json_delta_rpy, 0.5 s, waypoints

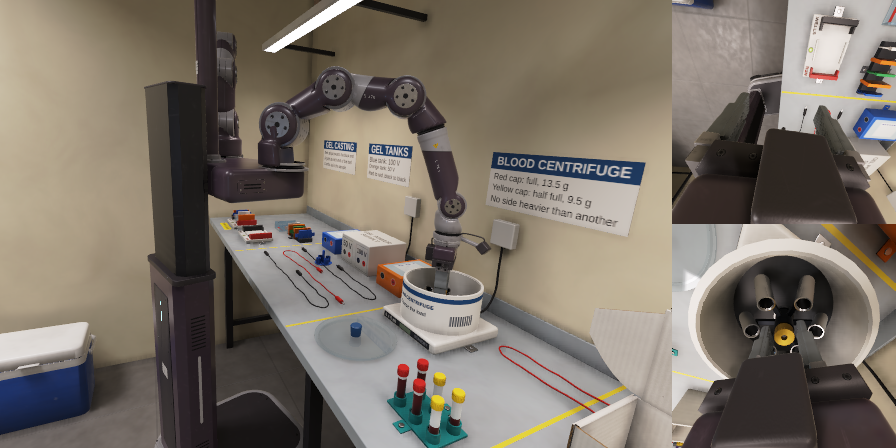R 323 -525 101, 0 0 -100, 90 44 1, 36. L 192 433 296, 0 -1 -100, 94 -34 0, 94. Base. Camera -461 -993 464, 65 73 -23, 76 -65 5

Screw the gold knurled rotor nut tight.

{"right": {"position": {"x": 0.0, "y": 0.1, "z": 0.9}, "rotation": {"roll": 0.0, "pitch": 0.1, "yaw": -0.2}, "grip": 0.00}, "left": {"position": {"x": 0.7, "y": 0.8, "z": 0.4}, "rotation": {"roll": -0.1, "pitch": 0.0, "yaw": -0.7}}, "base": {"forward": 0.1, "left": 0.0, "turn_left": 0.0}}
